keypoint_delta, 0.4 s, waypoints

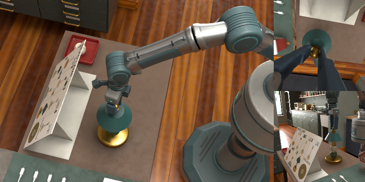R 28 1211 607, 1 100 0, 35 0 94, 26. Base. Camera 2241, 7 88 48, 100 -8 0

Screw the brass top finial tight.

R502500500496500508504500492 B500500500
